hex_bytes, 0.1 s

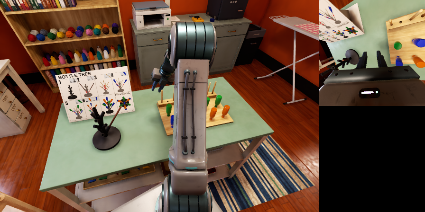R -19 548 671, -37 92 10, 93 36 10, 28. Base. Head -28 46. Camera 788, 0 71 70, 100 1 0

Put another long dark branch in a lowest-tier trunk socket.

86F91A7AF7C3857792BE3800800800800800
